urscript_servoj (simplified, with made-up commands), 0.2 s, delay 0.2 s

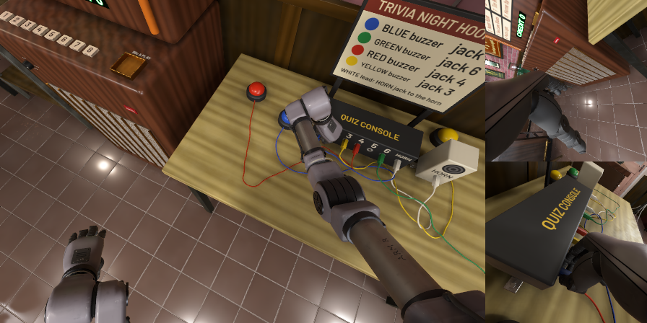R joints 41 5 39 -23 -91 133, 576 -416 58, 24 2 -97, -65 -74 -17, 10, tips 12 34 123, 21 59 125, 5 59 125, -12 43 56, -28 41 50. L joints -28 15 133 -11 -67 1, 326 380 131, 4 40 -92, -100 7 -2, 96, tips 15 12 123, 26 -105 124, 5 -106 125, -16 -106 122, -40 -102 103. Torso joints 617. Base. Camera 216 -13 818, 39 -9 -92, -24 -97 0
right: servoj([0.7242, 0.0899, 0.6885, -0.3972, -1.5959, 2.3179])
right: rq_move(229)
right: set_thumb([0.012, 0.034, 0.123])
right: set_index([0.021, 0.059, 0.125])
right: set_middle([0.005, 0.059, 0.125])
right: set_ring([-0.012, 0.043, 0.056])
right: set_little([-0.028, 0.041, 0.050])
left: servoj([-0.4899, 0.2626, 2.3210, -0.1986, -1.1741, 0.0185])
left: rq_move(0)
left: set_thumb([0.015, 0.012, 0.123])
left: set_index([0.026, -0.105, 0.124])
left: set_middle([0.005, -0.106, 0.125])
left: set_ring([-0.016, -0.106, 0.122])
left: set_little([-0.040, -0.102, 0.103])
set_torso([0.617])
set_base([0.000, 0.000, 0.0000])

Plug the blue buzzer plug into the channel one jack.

right: servoj([0.7117, 0.0888, 0.7164, -0.3987, -1.5967, 2.3215])
right: rq_move(255)
right: set_thumb([0.018, 0.061, 0.112])
right: set_index([0.020, 0.043, 0.119])
right: set_middle([0.005, 0.045, 0.118])
left: servoj([-0.4822, 0.2552, 2.3185, -0.1993, -1.1765, 0.0115])
set_base([0.000, 0.000, 0.0001])
